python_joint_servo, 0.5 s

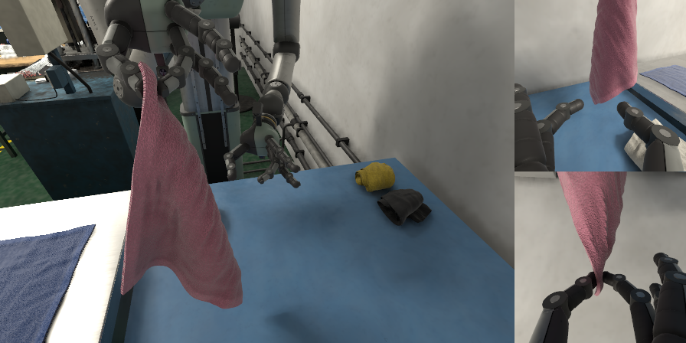R joints 25 -8 -42 120 85 -61 -151, 623 -49 1286, 92 6 -38, -9 99 -7, 0, tips 0 -9 146, 23 78 145, 0 7 148, -23 78 145. L joints -26 11 -19 115 -3 -7 85, 483 60 1034, 89 -41 -18, -43 -90 -9, 45, tips 0 33 145, 23 -99 133, 0 -30 147, -23 -98 133. Torso joints 935. Base. Camera 904 4 1378, -77 14 -62, 19 98 -2
right.servo_j([0.437, -0.147, -0.730, 2.089, 1.484, -1.062, -2.643])
right.gripper.move(0.000)
right.move_thumb(0.000, -0.009, 0.146)
right.move_index(0.023, 0.078, 0.145)
right.move_middle(0.000, 0.007, 0.148)
right.move_ring(-0.023, 0.078, 0.145)
left.servo_j([-0.460, 0.193, -0.335, 2.003, -0.051, -0.115, 1.492])
left.gripper.move(0.045)
left.move_thumb(0.000, 0.033, 0.145)
left.move_index(0.023, -0.099, 0.133)
left.move_middle(0.000, -0.030, 0.147)
left.move_ring(-0.023, -0.098, 0.133)
torso.move(0.935)
base.move(0.000, 0.000, 0.000)

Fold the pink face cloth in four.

right.servo_j([0.437, -0.147, -0.730, 2.089, 1.485, -1.062, -2.645])
right.move_thumb(0.000, 0.017, 0.130)
right.move_middle(0.000, -0.031, 0.122)
right.move_ring(-0.023, 0.077, 0.145)
left.move_index(0.023, -0.102, 0.129)
left.move_middle(0.000, -0.031, 0.147)
left.move_ring(-0.023, -0.102, 0.129)
